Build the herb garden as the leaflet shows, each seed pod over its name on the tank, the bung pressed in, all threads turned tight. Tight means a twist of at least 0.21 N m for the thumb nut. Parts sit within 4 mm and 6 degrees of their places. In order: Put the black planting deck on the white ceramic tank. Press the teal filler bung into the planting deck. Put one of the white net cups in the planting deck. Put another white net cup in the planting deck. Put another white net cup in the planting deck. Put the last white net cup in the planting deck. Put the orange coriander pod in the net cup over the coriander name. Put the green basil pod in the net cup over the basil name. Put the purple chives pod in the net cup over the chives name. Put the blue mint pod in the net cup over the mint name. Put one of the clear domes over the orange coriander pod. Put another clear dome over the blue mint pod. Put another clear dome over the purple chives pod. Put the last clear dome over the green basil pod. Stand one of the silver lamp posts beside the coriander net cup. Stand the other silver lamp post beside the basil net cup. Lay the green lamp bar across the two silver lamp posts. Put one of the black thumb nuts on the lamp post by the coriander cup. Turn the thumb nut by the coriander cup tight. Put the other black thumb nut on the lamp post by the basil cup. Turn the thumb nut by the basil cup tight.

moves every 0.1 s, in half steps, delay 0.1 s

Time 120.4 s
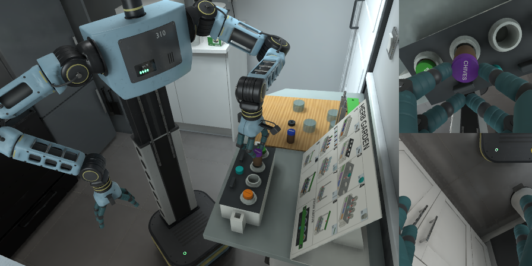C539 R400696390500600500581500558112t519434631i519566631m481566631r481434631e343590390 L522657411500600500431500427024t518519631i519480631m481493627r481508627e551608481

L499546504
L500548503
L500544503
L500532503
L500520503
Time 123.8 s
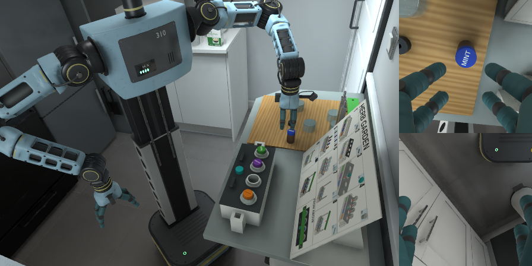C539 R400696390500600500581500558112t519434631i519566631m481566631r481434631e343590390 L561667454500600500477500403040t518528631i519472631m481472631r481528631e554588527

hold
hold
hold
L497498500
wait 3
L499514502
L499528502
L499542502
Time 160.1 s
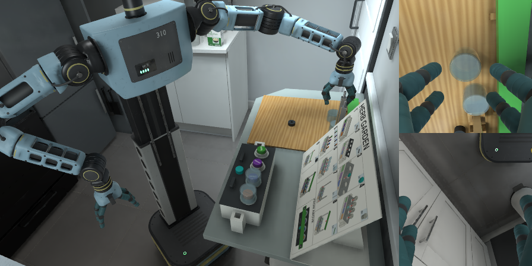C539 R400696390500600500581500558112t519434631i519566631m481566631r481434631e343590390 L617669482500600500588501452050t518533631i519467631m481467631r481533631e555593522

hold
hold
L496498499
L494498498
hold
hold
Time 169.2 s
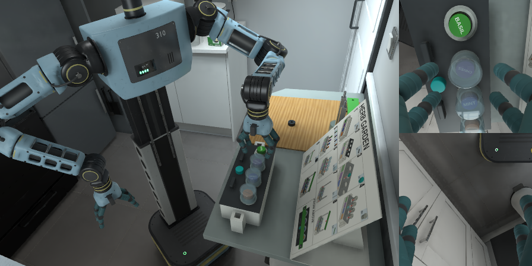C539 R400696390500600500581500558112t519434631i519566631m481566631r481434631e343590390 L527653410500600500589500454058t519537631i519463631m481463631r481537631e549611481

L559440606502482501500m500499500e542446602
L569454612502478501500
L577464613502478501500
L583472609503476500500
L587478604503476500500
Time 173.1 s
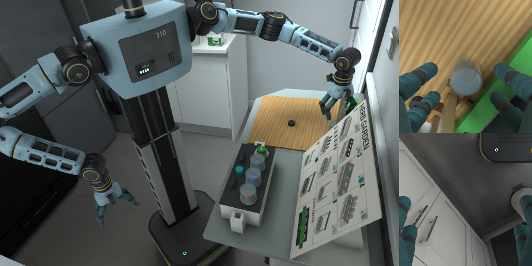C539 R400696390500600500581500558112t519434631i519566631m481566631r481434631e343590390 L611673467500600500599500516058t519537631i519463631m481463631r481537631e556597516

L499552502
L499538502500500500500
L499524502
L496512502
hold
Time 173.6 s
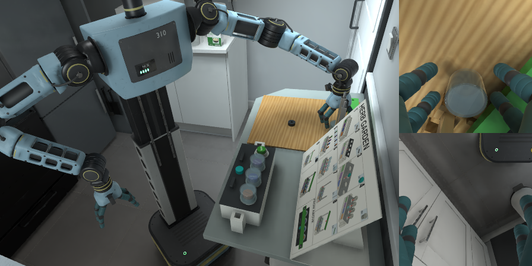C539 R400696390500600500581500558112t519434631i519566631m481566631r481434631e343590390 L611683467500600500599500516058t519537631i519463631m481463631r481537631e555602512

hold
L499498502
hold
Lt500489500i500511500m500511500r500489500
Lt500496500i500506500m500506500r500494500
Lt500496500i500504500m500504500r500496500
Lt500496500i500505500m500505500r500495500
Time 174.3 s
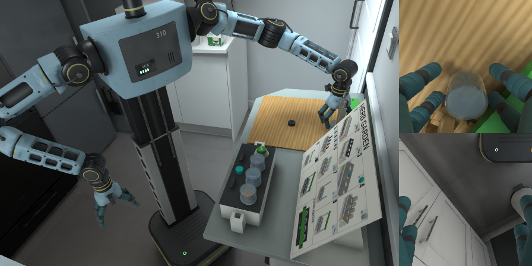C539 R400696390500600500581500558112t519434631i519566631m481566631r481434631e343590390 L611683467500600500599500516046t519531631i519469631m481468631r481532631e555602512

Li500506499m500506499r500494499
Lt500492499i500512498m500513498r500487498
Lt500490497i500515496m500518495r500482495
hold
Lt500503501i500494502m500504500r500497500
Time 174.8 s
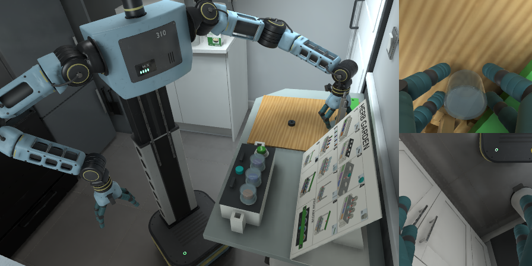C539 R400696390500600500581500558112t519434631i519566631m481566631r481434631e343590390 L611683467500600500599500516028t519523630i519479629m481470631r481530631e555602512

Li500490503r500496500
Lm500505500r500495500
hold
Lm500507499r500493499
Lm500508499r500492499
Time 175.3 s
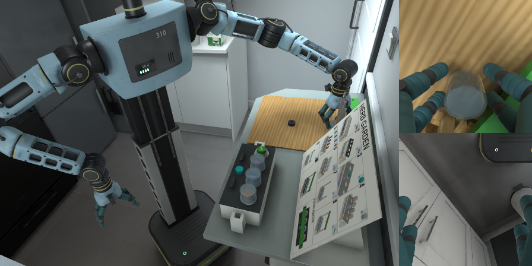C539 R400696390500600500581500558112t519434631i519566631m481566631r481434631e343590390 L611683467500600500599500516036t519526631i519474631m481470632r481530632e555602512

hold
Lm500509498r500491498
L499496502m500510498r500490498
L499484502
L499466502m500511498r500489498
L499434502r500488498
L496404502m500512498
L488382505500502500500m500513497r500487497
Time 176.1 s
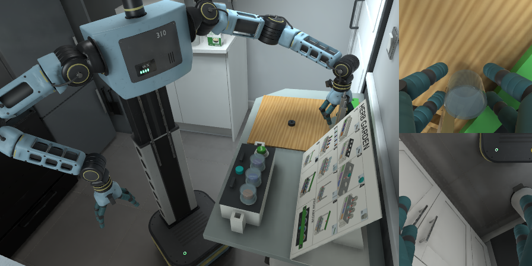C539 R400696390500600500581500558112t519434631i519566631m481566631r481434631e343590390 L611676467500600500599500516036t519526631i519474631m481470632r481530632e555600514

L473378513500504500500
L441398526500510500500m500514497r500486497
L408424534499518502500m500515497
L378450525500526503500r500485497
L365464503500530503500m500516496
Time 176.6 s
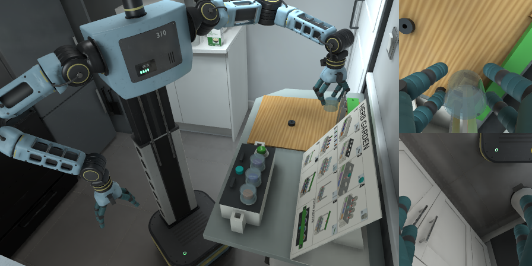C539 R400696390500600500581500558112t519434631i519566631m481566631r481434631e343590390 L601655471502600500600498509036t519526631i519474631m481470632r481530632e554586528

L367476470500532503500r500484496
L375484440500534503500m500517496r500483496
L387490416500536503500
L396494403500536503500m500518496r500482496
L403498398500534503500
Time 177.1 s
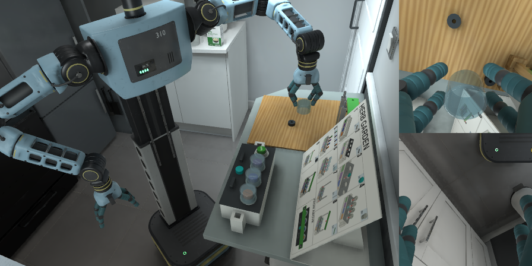C539 R400696390500600500581500558112t519434631i519566631m481566631r481434631e343590390 L575651462501600500599499485036t519526631i519474631m481470631r481530632e552578534

L404502397500534503500m500519495r500481495
L403504398499534502500r500480495
L398506401499536502500m500520495e510576408
L394510409497536500500r500479495
L392514417497534500500m500521494
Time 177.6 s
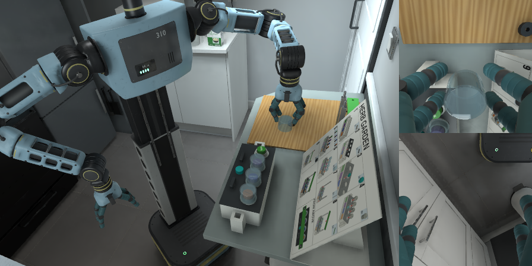C539 R400696390500600500581500558112t519434631i519566631m481566631r481434631e343590390 L554652440500600501592500460036t519526631i519474631m481471631r481530632e556596518

L397518433499530502500r500478494
L411520447500526500500m500522494
L435522465500520500500r500477494
L459520480m500523493
L480512493499506502500r500477493
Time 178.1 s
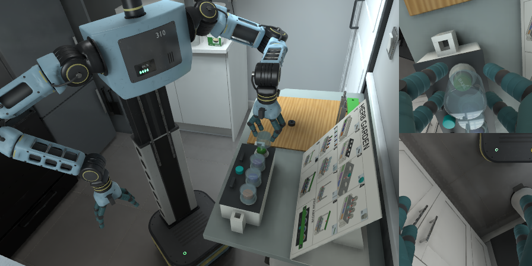C539 R400696390500600500581500558112t519434631i519566631m481566631r481434631e343590390 L535656427500600501582500443036t519526631i519474631m481471631r481529632e554606502

L493506499m500524493r500476493
hold
Lm500525492r500475492
hold
Lm500526492r500474492
hold
Lm500527491
L502500504r500473491
Lm500528491
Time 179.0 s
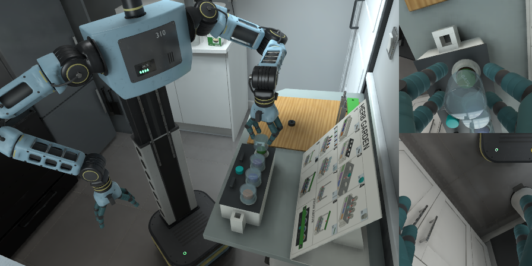C539 R400696390500600500581500558112t519434631i519566631m481566631r481434631e343590390 L534657427500600500581501442036t519526631i519474631m481471631r481529632e553608500

Lr500472491
Lm500529491
Lr500471490
Lm500529490
Lm500530490
L500504503r500470489
L500516503m500531489
L500528503r500469489
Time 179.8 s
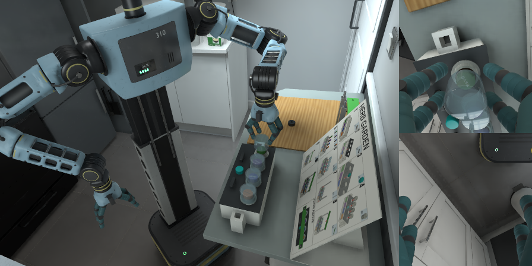C539 R400696390500600500581500558112t519434631i519566631m481566631r481434631e343590390 L534658427500600500581500442036t519526631i519474631m481471631r481529631e553608501

L500538503
L500538503m500532488r500468488
L500532503
L500520503m500533488
Lr500467488
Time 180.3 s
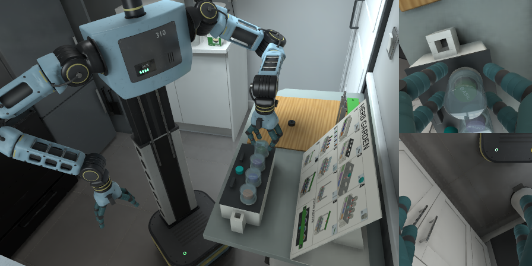C539 R400696390500600500581500558112t519434631i519566631m481566631r481434631e343590390 L534665427500600501581501442036t519526631i519474631m481471631r481529631e552610501

Lr500467487
Lm500534487
Lr500466487
Lm500535487
Lr500465486
Lt500507500i500493500m500530489r500471489
L499498502t500511500i500489500m500524491r500476491
L499496502t500510500m500523492r500478491
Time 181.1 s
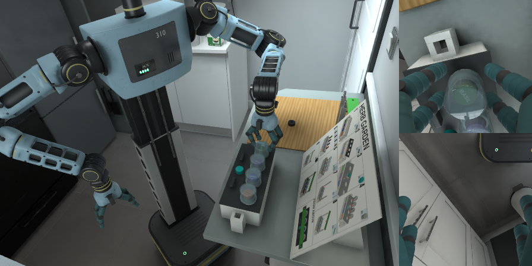C539 R400696390500600500581500558112t519434631i519566631m481566631r481434631e343590390 L534666427500600500581501442042t519530631i519471631m481471631r481529631e552610501

Lm500521492r500479492
L499496502m500520493r500480493
L500486503m500518494r500481494
L500470503t500494500i500506500m500513497r500487497
L502440504t500488500i500512500m500503500r500497500
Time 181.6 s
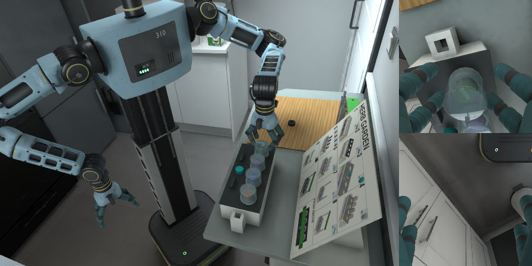C539 R400696390500600500581500558112t519434631i519566631m481566631r481434631e343590390 L534665427500600500581501442058t519537631i519463631m481471630r481529630e552610501

L508414507t500488500i500512500m500500501r500500501
L528400519500496500500t500501500i500501500m500503501r500498501
L555402531500494500500t500501499i500502499m500509499r500491499
L581414544500490500500t500498499i500507498m500515497r500485497
L597424547500488500500t500492498i500512497m500518495r500482496
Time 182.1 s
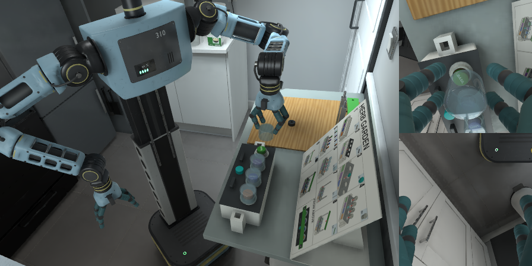C539 R400696390500600500581500558112t519434631i519566631m481566631r481434631e343590390 L540647430500600500583500444041t519529631i519472631m481470631r481530631e555604503

L607436544500488500500
L615442538500486500500
L620450529501486498500t500499500
L622456523501486498500i500501500
L626464513501486498500
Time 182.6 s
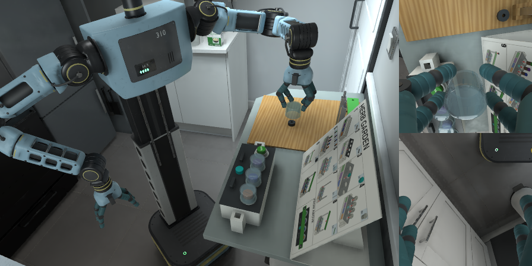C539 R400696390500600500581500558112t519434631i519566631m481566631r481434631e343590390 L561635437499600500587500451023t519522629i519483628m481471631r481530631e558594512

L628472505501486498500
L629482495500486497500
L624492488500486497500
L608508485500486497500
L585520484500490497500
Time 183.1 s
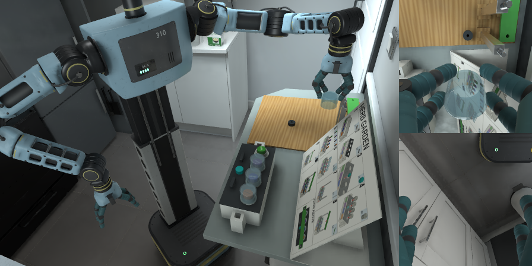C539 R400696390500600500581500558112t519434631i519566631m481566631r481434631e343590390 L591629437499600500592501461023t519522629i519483628m481471631r481530631e559592506

L556528487
L529526494
L510518498501498496500
hold
hold
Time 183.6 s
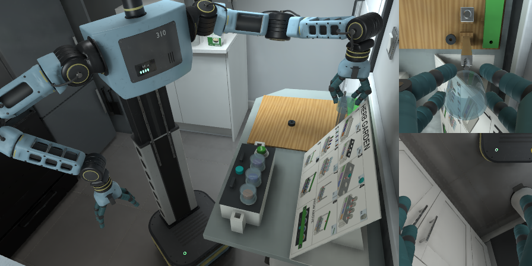C539 R400696390500600500581500558112t519434631i519566631m481566631r481434631e343590390 L601633435499600500593501464023t519522629i519483628m481471631r481530631e559592498

hold
hold
L499500502
hold
hold
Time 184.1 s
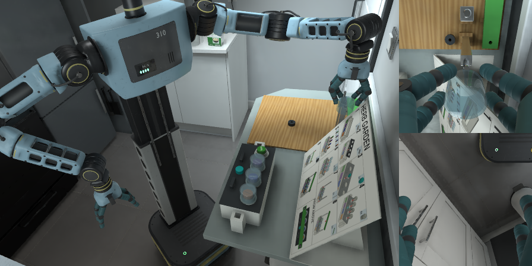C539 R400696390500600500581500558112t519434631i519566631m481566631r481434631e343590390 L601634435500600500594500465023t519522629i519483628m481471631r481530631e559593498

L497500500
hold
hold
hold
hold
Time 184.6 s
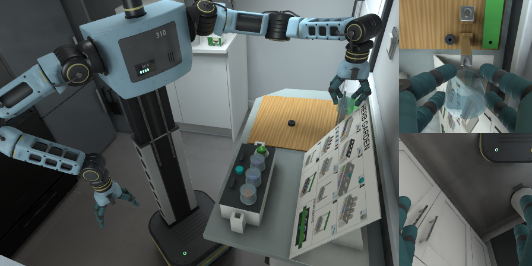C539 R400696390500600500581500558112t519434631i519566631m481566631r481434631e343590390 L601634435500600500594500465023t519522629i519483628m481471631r481530631e559593498

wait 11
L497502497t500498499i500503499m500521494r500479494
L497506495t500491497i500513495m500531489r500469489
L497510495t500490496i500515493m500533487r500467487
L498512496
L498520499t500497499i500505498
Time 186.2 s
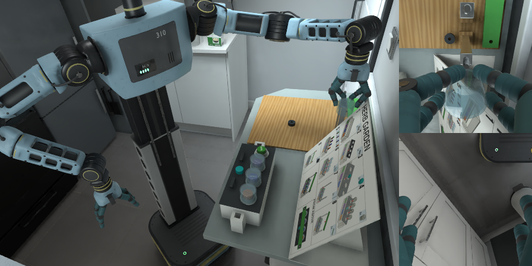C539 R400696390500600500581500558112t519434631i519566631m481566631r481434631e343590390 L600635434500600500594500465003t519514626i519495624m481471631r481529631e559593497

L499530502t500501501i500498502m500530489r500470489
L499548502t500504502i500493504m500527491r500473491
L497566503t500510505i500476510m500507500r500493500
L499580502499500502500t500510504i500471512m500508500r500492500
L504586501t500500501i500481516m500509498r500491499
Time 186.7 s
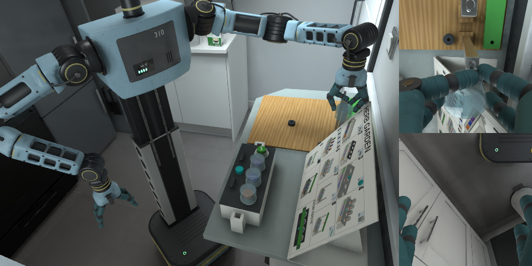C539 R399696390500600500581500558112t519434631i519566631m481566631r481434631e343590390 L599640434502600500594498465000t519521630i519506612m481470631r481530631e559594497

L510584501t500488497i500487518m500521494r500479494
L513576500t500478492i500489521m500533487r500468488
R514500496 L517512496500500503500t500476491i500488522m500534486r500466486
L514510496500500503500t500479493i500485523
L510506498499500502500i500484523
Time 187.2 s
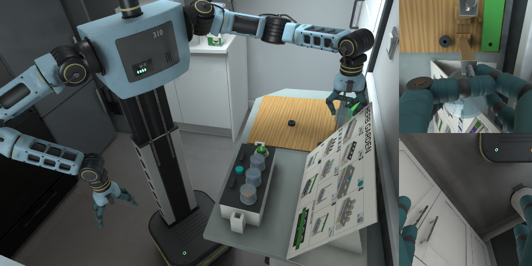C539 R399696390500600500581500558112t519434631i519566631m481566631r481434631e343591390 L601643433505600501594495465000t519516628i519516605m481471631r481529631e558596497

Li500490515
Li500493511
Li500494509
Lt500487493m500533487r500468487
Lt500493497i500488511m500523493r500477493
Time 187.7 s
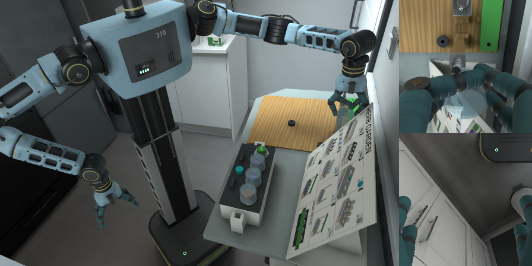C539 R400696390500600500581500558112t519434631i519566631m481566631r481434631e343590390 L601644433505600500594496465000t519516629i519510615m481471631r481529631e558596498

Lt500499499i500482513m500513497r500487497
Lt500504501i500477514m500505499r500495499
hold
Lt500503501i500490504m500509498r500492498
Lt500492497i500502499m500522494r500479494
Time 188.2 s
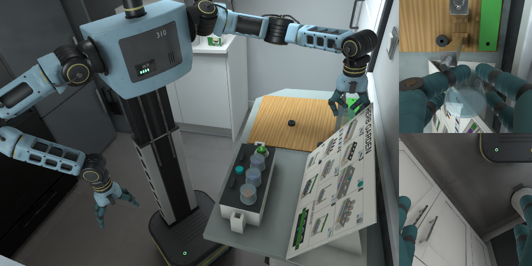C539 R400696390500600500581500558112t519434631i519566631m481566631r481434631e343590390 L602644433505600500594496465005t519519630i519497626m481470631r481530631e558596497

Lt500484493i500513492m500533488r500467488
Lt500485493i500515491m500534487r500466487
Lt500492496i500510494m500532488r500468488
Lt500499500i500500499m500523494r500478494
Lt500506503i500491504m500512498r500488498
